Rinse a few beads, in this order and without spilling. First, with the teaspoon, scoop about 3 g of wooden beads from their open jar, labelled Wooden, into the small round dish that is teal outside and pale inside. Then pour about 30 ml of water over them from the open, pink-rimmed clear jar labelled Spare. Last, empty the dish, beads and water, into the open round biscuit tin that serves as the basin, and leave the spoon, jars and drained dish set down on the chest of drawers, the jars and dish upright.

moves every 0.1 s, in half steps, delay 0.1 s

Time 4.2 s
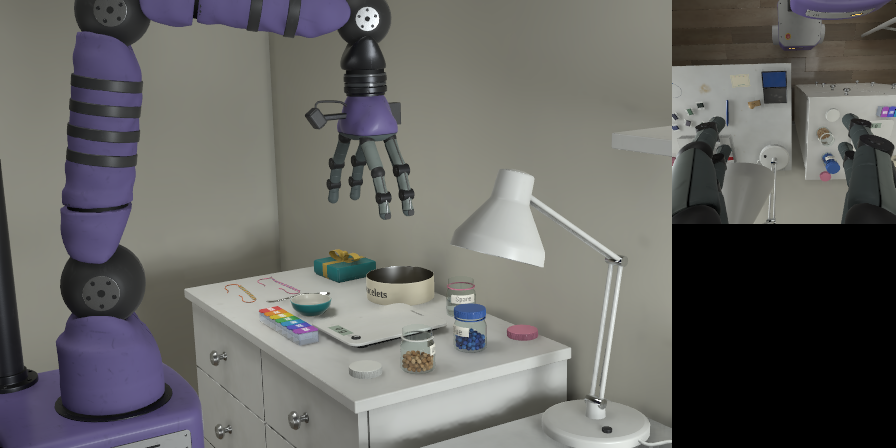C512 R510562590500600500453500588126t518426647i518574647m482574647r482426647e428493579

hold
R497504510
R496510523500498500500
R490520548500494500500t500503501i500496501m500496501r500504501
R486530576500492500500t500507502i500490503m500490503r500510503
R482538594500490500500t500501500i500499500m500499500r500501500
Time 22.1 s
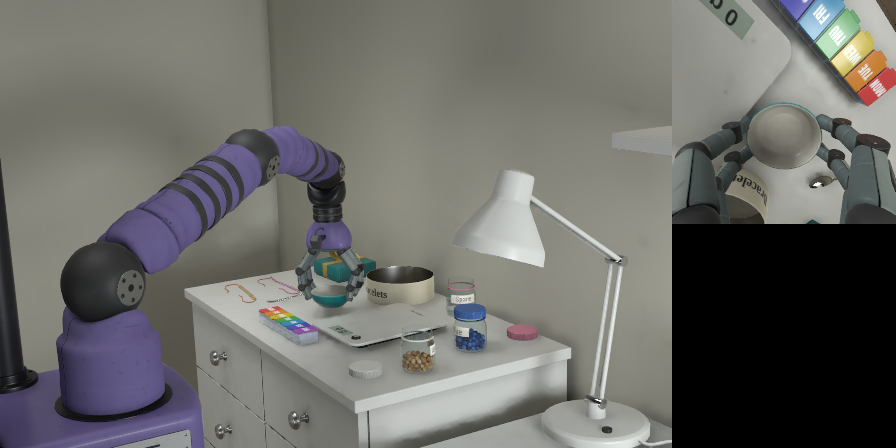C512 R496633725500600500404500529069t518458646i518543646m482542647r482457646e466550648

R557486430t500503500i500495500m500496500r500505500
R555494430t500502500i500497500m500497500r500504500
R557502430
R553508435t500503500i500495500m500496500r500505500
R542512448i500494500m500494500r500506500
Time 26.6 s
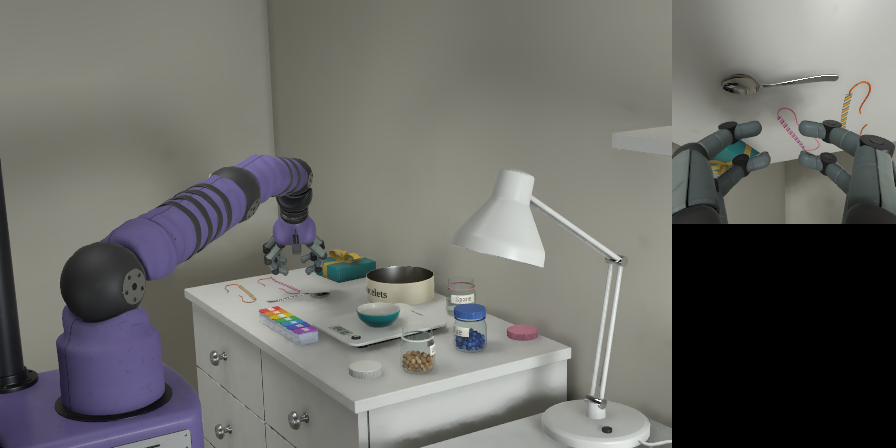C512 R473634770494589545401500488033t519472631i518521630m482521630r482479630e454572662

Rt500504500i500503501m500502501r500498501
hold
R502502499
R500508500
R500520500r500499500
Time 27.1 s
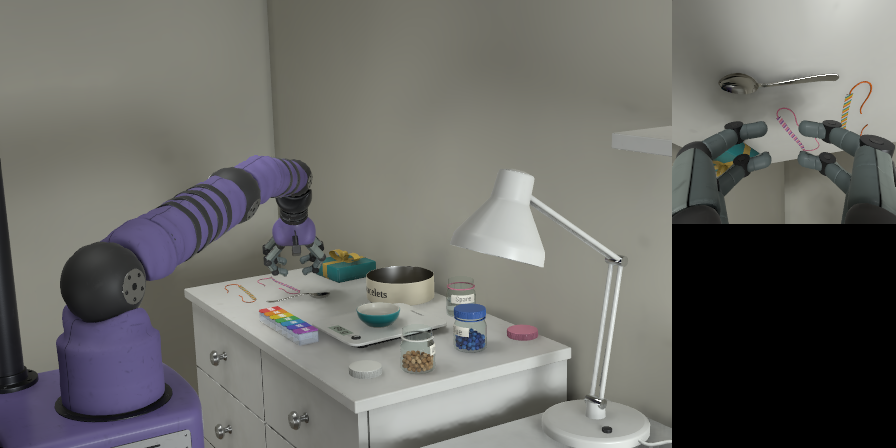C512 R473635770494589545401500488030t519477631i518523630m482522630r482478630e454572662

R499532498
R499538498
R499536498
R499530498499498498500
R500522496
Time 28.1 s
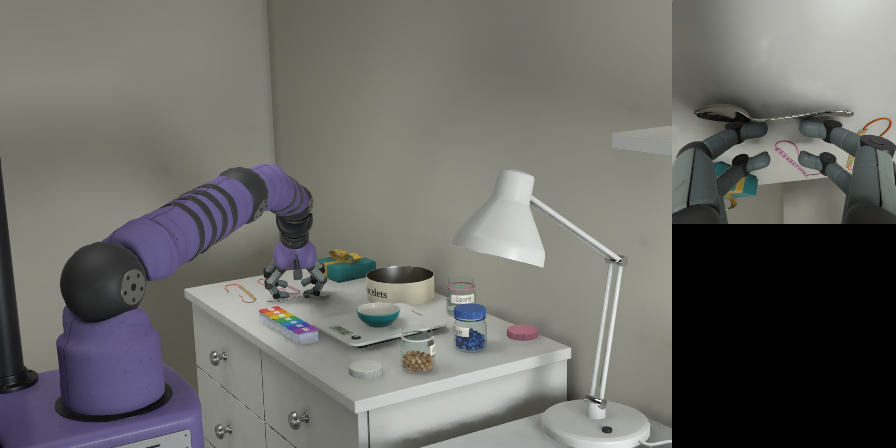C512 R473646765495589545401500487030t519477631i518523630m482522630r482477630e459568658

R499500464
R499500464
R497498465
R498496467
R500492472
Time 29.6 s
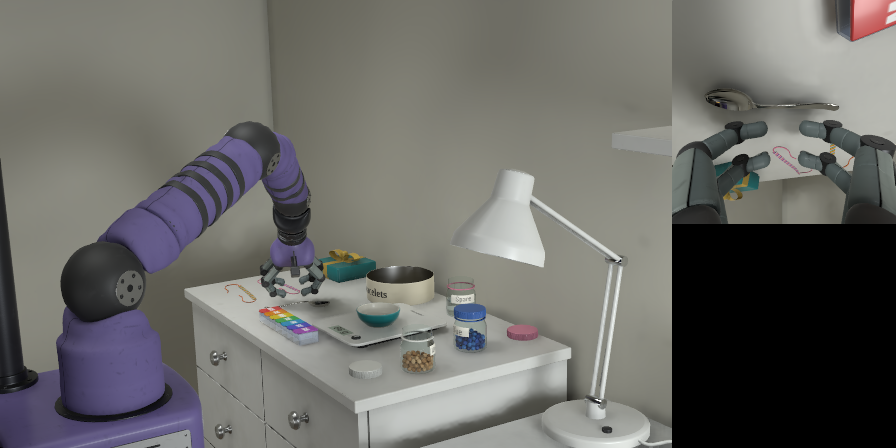C512 R473641753494589545401500487030t519477631i518523630m482522630r482477630e464551650

R497482497499508503500
R497478497495518504500t500501500
R491484493490536508500i500499500r500501500
R487494488486552509500t500502500i500498500m500499500r500502500
R487498488485560510500t500502499i500497499m500497499r500503499
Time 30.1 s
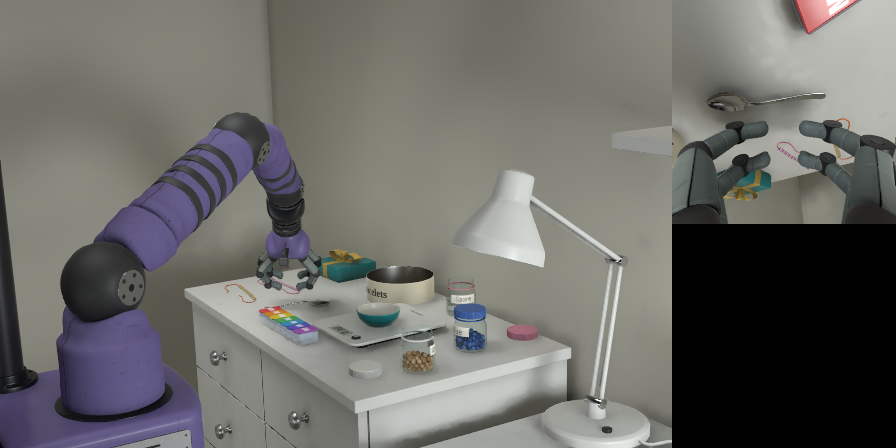C512 R471637751500592540401494514028t519478631i518522630m482522630r482478630e457546652

R489500487483562513500t500502500i500498500m500498500r500502500
R491498488483562513500t500501499i500498499m500498499r500502499
R491500488483560513500t500501501i500499501m500499501r500501501
R487500488483560513500t500501500i500498500m500498500r500502500
R487500488483562513500t500502499i500496499m500495499r500504499
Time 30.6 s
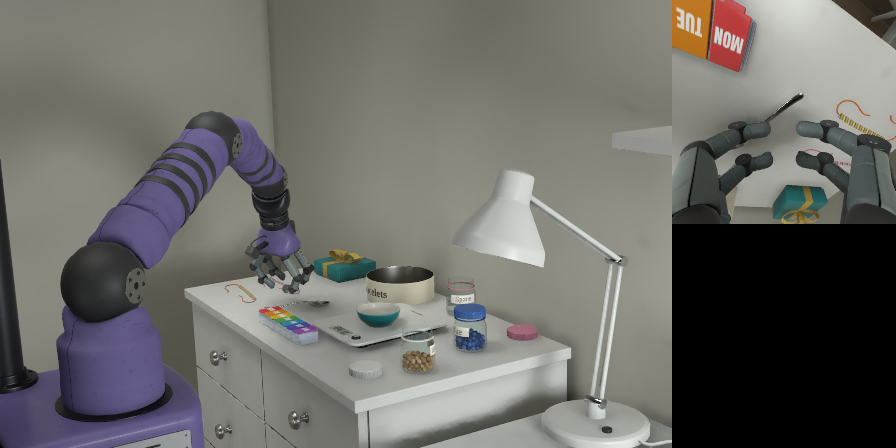C512 R468638747507597522427490568023t519480631i518520630m482519630r482481630e446548657

R487502488483562513500t500501500i500499500m500499500r500501500
R488502490483560513500t500502499i500496499m500497499r500504499
R488500490483558513500t500500501i500500501m500500501r500500501
R489500489485552512500t500500501i500501501m500501501r500499501
R493500492490538508500
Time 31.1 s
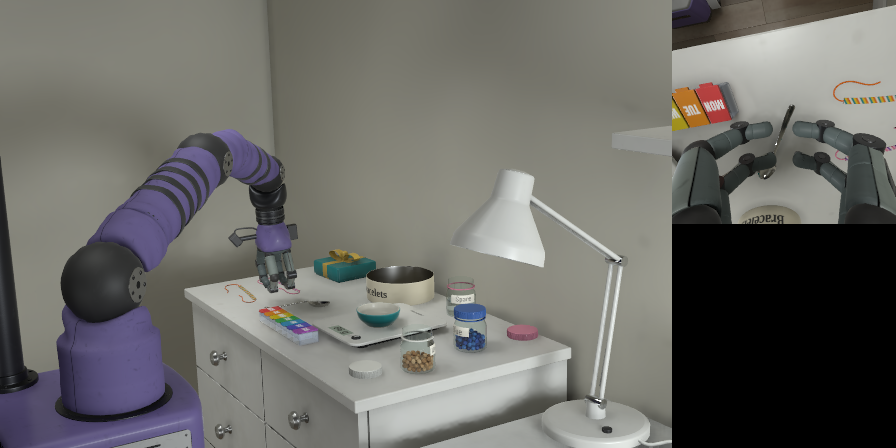C512 R465638744502600504476497597019t519482630i518517630m482517630r482483630e443559663

R495500493493524505500
R496498495496512501500
R500500500
hold
R498500501
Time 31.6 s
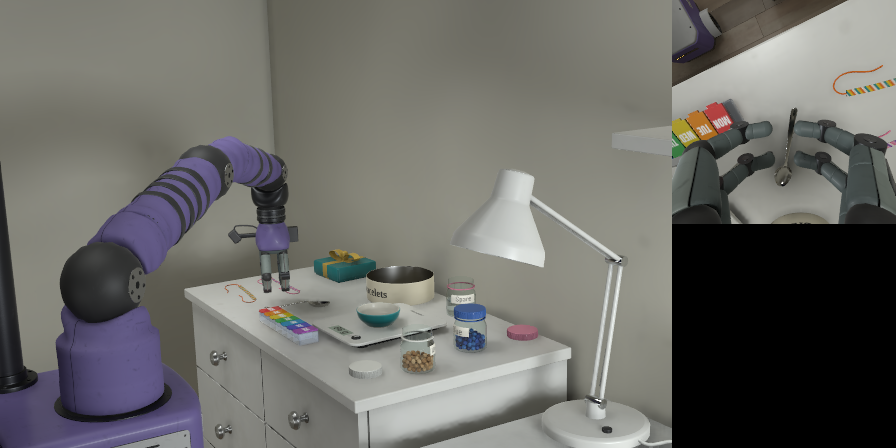C512 R464638743500600500488500599020t519481631i518518631m482518631r482482631e442562663

hold
hold
R501506502500504500500
R502514506500510500500
R502528510500518500500
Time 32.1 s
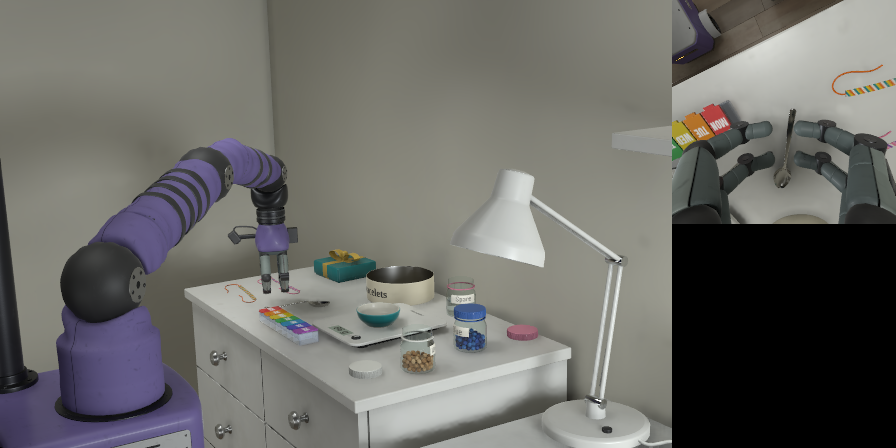C512 R464640744500600500491500600020t519481631i518518631m482518631r482482631e442565664

R502538512500524500500
R499536509500518500500
R504528505500510500500
R506516500
R504508499501502502500
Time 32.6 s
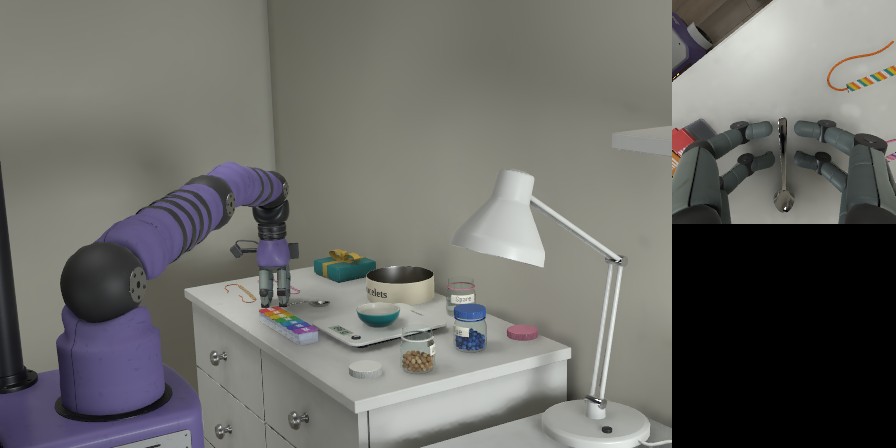C512 R464648746500600500505500600020t519481631i518518631m482518631r482482631e442576666

hold
hold
hold
hold
hold
hold
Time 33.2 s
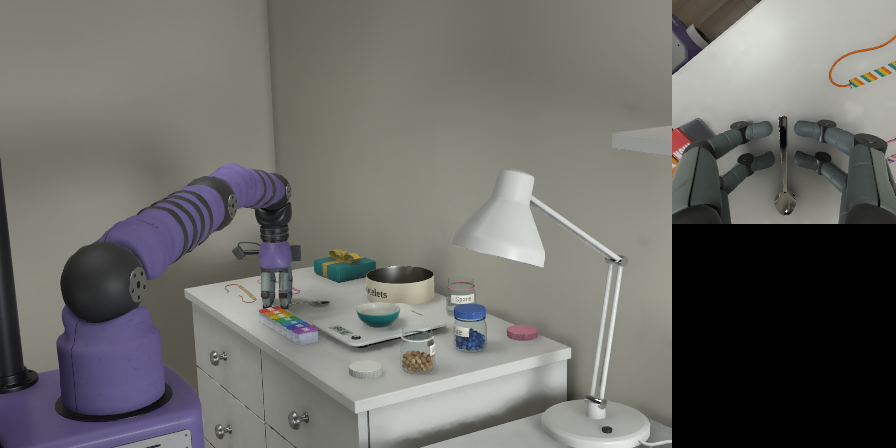C512 R465648746499600500505500600020t519481631i518518631m482518631r482482631e443576666

R494498502
R494498500
hold
R500500500
R498500501
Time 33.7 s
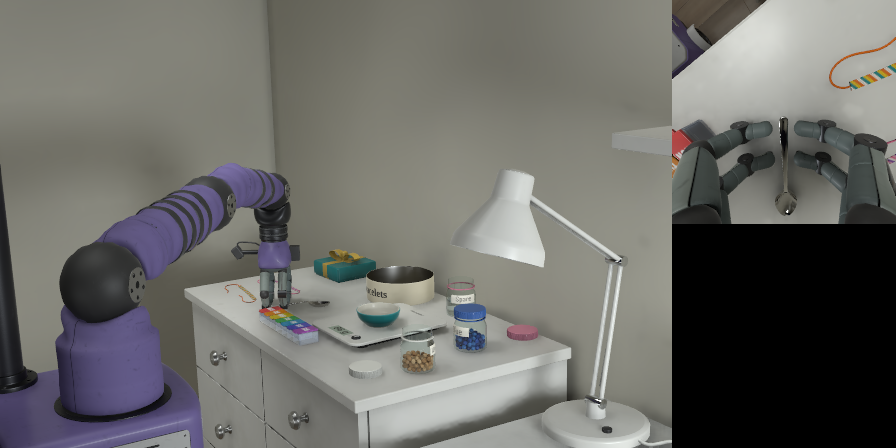C512 R465648746499600500505500600020t519481631i518518631m482518631r482482631e443576666

R496500501
R498502501
R500506500
R502504499
R502504499
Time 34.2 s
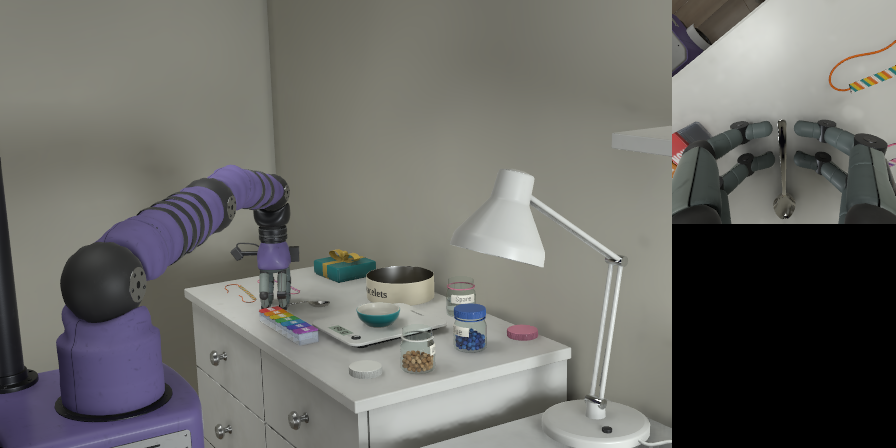C512 R464649746499600500505500600020t519482631i518518631m482518631r482482631e442577666

hold
hold
R499504498
R499504498
hold
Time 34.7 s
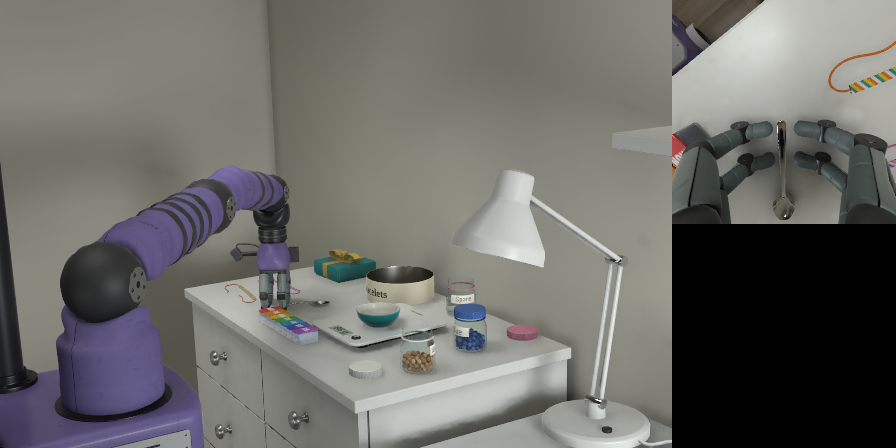C512 R464649746499600500505500600020t519482630i518518630m482518630r482482630e442577666

Rm500501500
Rt500503500i500497500m500498500r500502500
Rt500505500i500495500m500495500r500505500
R504504499
Rt500503500i500495500m500496500r500504500
Rt500503501i500495501m500496501r500504501
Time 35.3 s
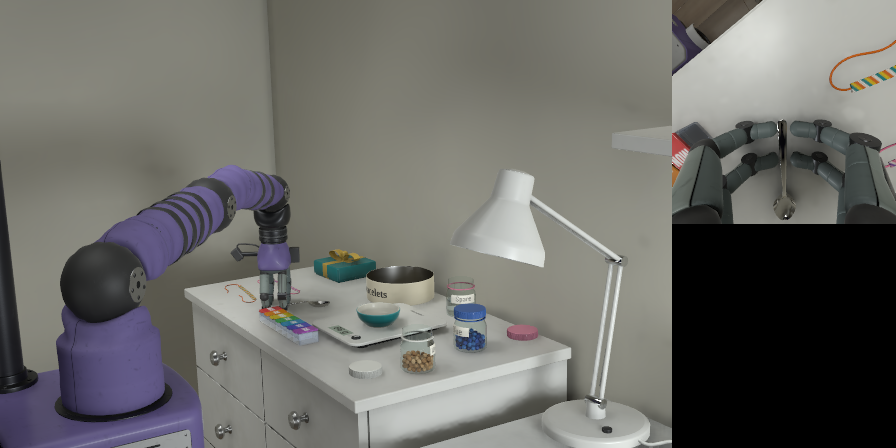C512 R464649746499600500505500600010t519487630i518513630m482513630r482487630e442577666

Rm500496501r500504501
Rt500503500i500495500m500496500r500504500
Rt500504500i500495500m500495500r500500501
Rt500500499i500498499m500498499r500502499
Rt500502498i500495497m500495497r500505497
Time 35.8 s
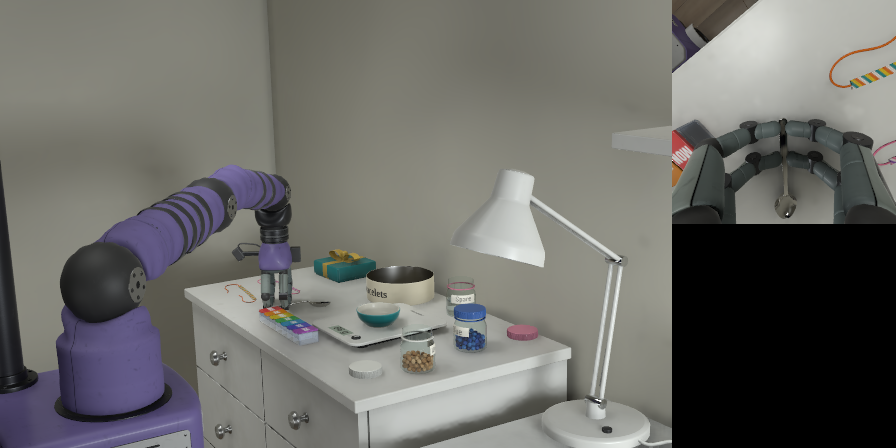C512 R465649746499600500505500600003t519490631i518509631m482509631r482489631e443577666

Ri500494496r500506496
Ri500495497
Rr500505498
hold
hold
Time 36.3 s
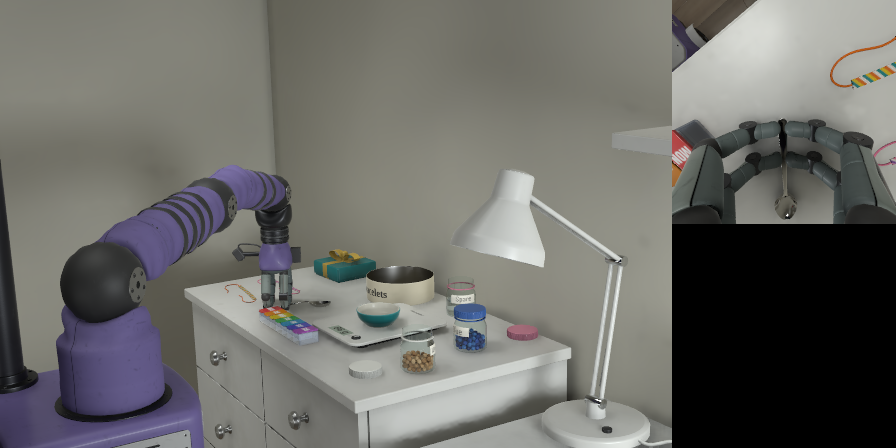C512 R465649746499600500505500600003t519489630i518509630m482509630r482490630e443577666

R498500501
R496498500499500498500
R493488498
R500476500499500498500
R504462500i500494497r500505497
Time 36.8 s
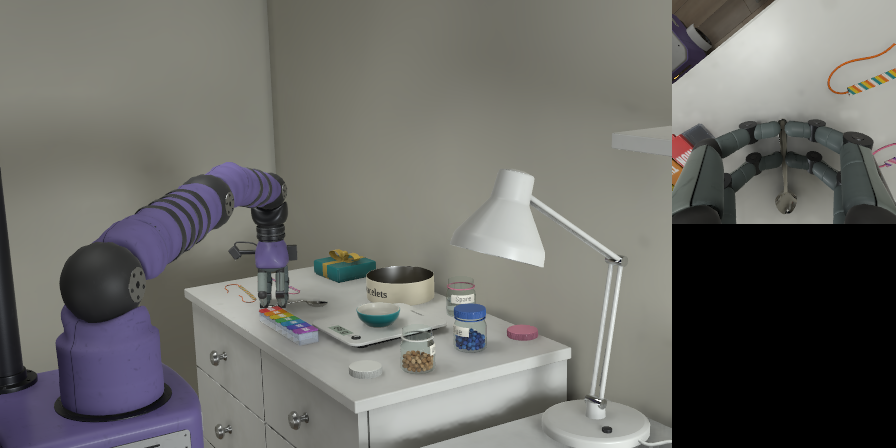C512 R464647746500600500505500600004t519489630i518509631m482509630r482491630e442576666

R502452499i500495497m500497498r500503498
R501460497
R502478499
R500492500
hold
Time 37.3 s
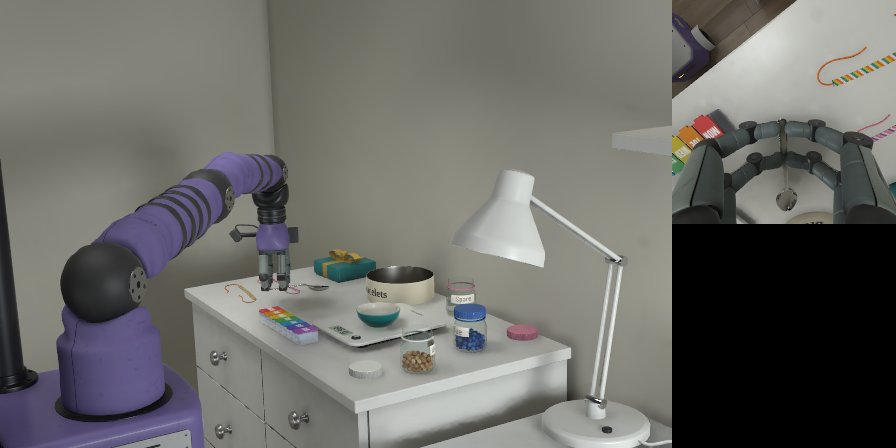C512 R464639746500600500505500600004t519489630i518509631m482509630r482491630e442573666

hold
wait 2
R502484495501504502500
R508466488501512504500
R519436476502522506500
R528416466503530507500
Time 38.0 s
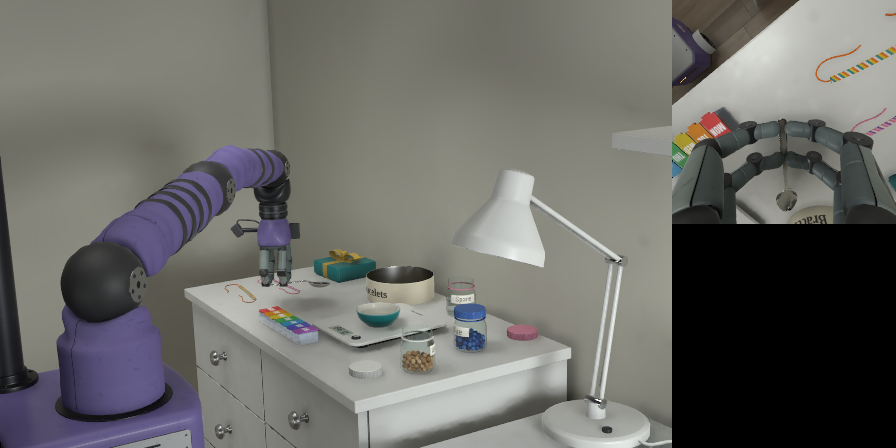C512 R466634744498600500512500599004t519489630i518509631m482509630r482491630e444563663

R535406457504538509500
R536410452504542509500
R541426450506544511500
R544444447508548510500
R547462442512554510500
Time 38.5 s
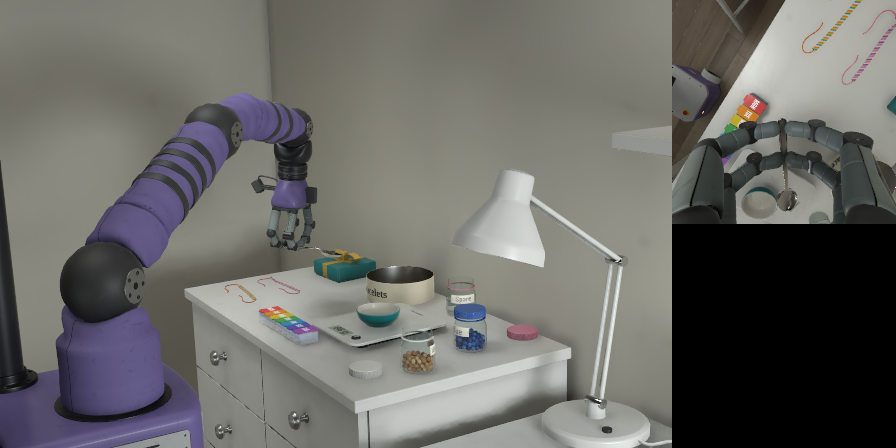C512 R476611732491599508549498587004t519489630i518509631m482509630r482491630e450537649

R550478439514558510500
R554488433514560510500
R555494430516562509500
R555494430515562507500i500494496r500502499
R554494428515562507500
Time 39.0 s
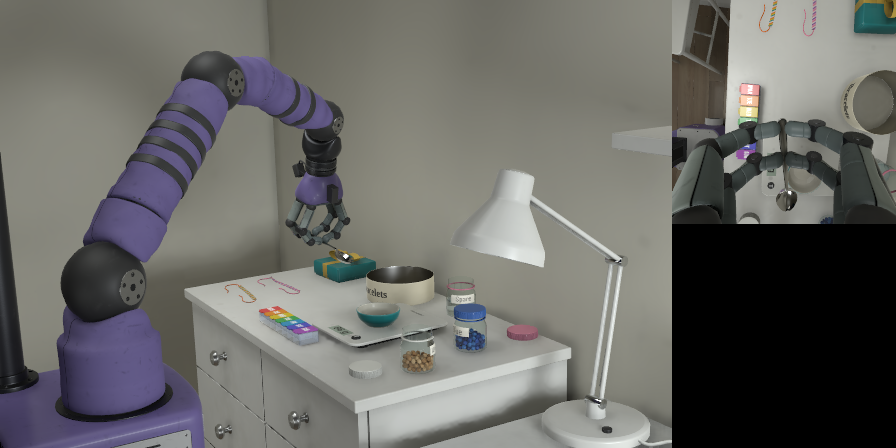C512 R491606714492596528589494545004t519489630i518509631m482509630r482491630e452517630

R551496430517562504500
R557498430516562503500
R556496432515562501500
R556496432516562498500
R554498433516560496500
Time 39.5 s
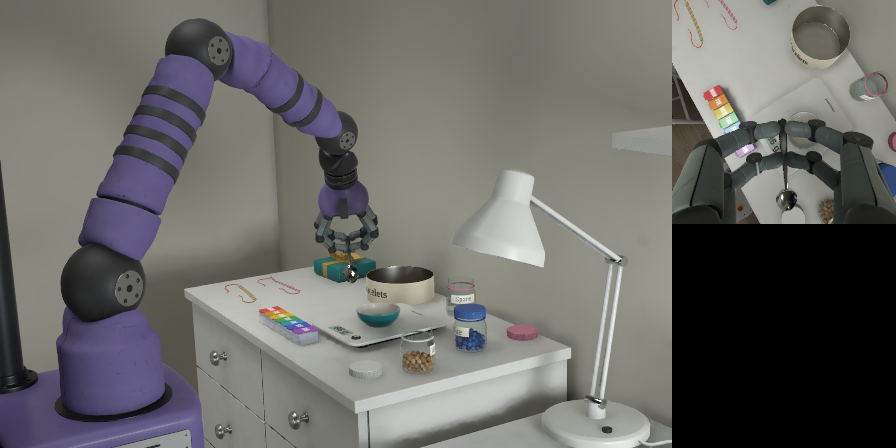C512 R506605695511590542599495485004t519489630i518509630m482509630r482491630e448507616

R552498434515562494500
R550498434514562491500
R548498435515562488500
R551498436515562488500
R551500438513562489500
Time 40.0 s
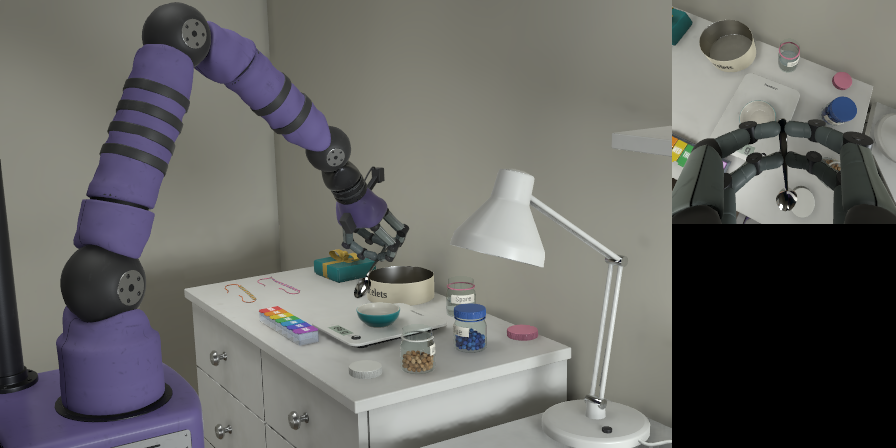C512 R524604674546580538568495427004t519489630i518509630m482509630r482491630e440503613

R552502440512562487500
R552500440511562485500
R553500437510562486500
R552500440507562485500
R550498441503562484500
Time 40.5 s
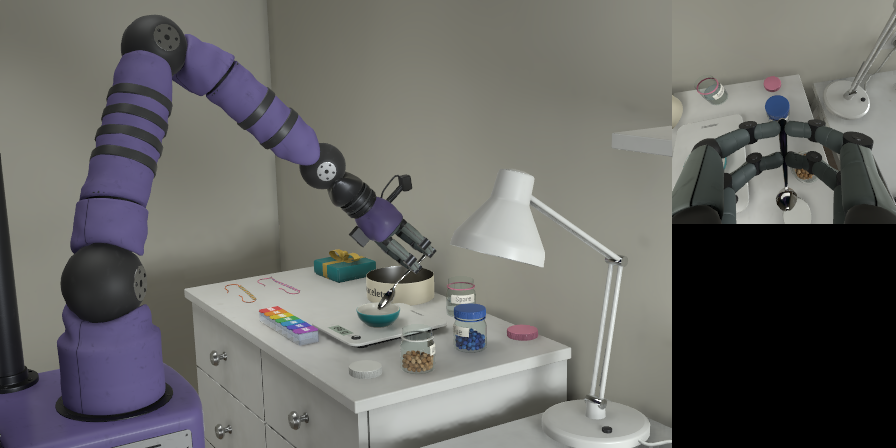C512 R538605658569571514520500402004t519489630i518509630m482509630r482491630e428513635

R544496447500556483500
R537498467500540487500
R523500483499524492500
R508500493499512496500
R500500500499504498500
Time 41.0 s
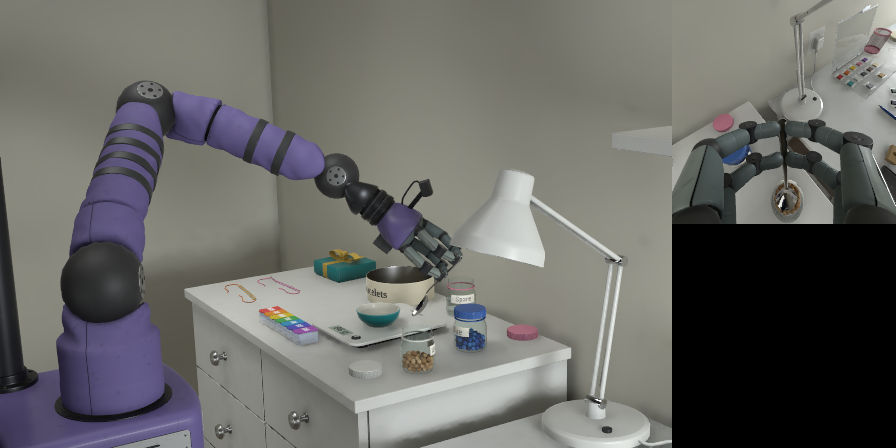C512 R548604646577562485481501402004t519489630i518509630m482509630r482491630e421537656

hold
R501500497
hold
hold
R499500498t500503498r500502500
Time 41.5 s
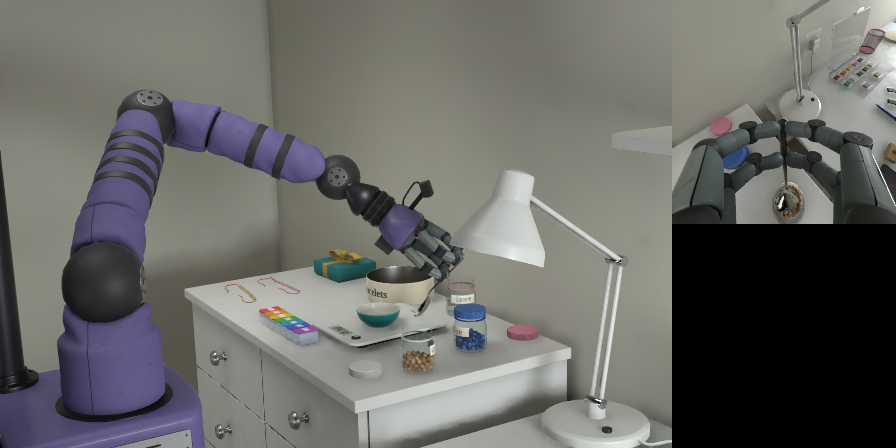C512 R547604647577562485480501402004t519489630i518509630m482509630r482491630e420537657

R501500497
R500498496
hold
hold
R500500500
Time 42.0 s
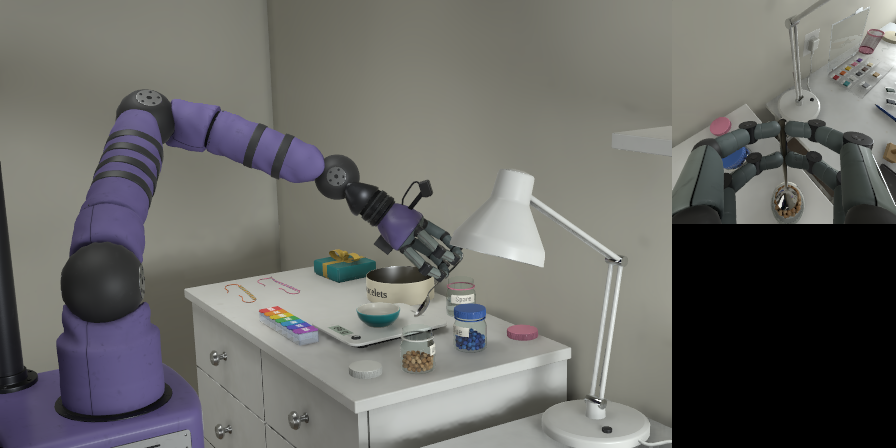C512 R548604646577562485480501402004t519489630i518509630m482509630r482491630e421537657

hold
R502500499
R503502501
hold
hold
hold
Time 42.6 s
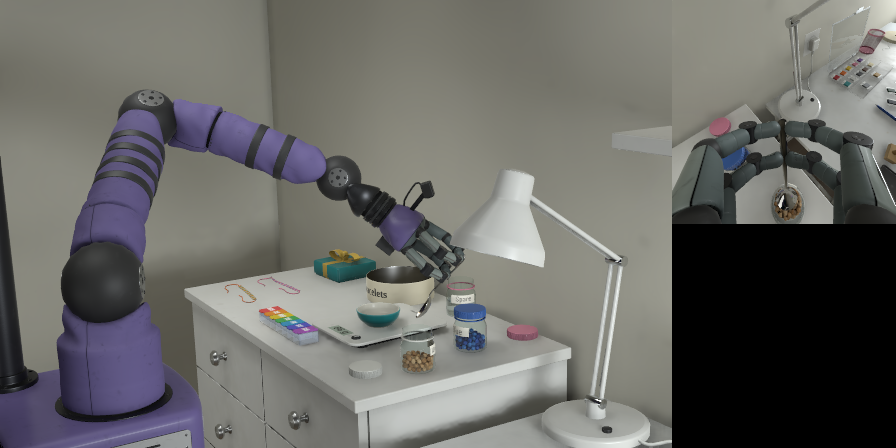C512 R548604646577562485480501402004t519489630i518509630m482509630r482491630e421537657

R498504501499502498500
R494512500495504493500
R486526503492508484500
R482538504491510476500
R479540506491506471500
R478536504492502469500
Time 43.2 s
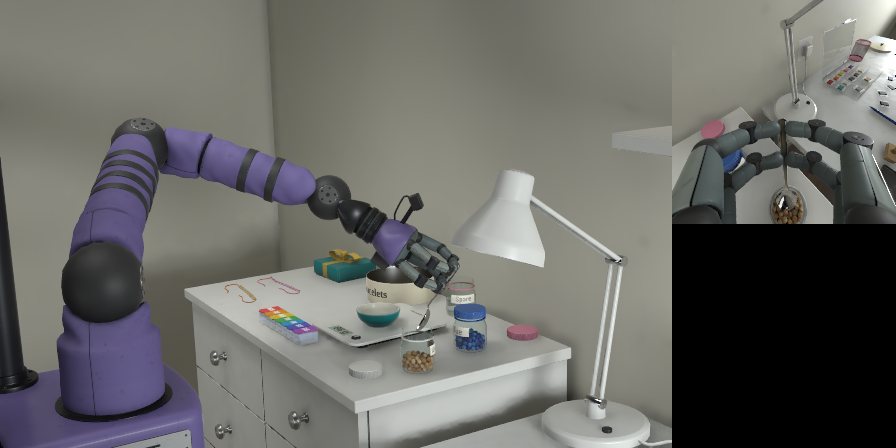C512 R545611647584550477474498403004t519489630i518509630m482509630r482491630e411560666

R482530503493500471500
R485526499496500478500
R493524498499500492500
R501524502500500506500
R503520503503500518500
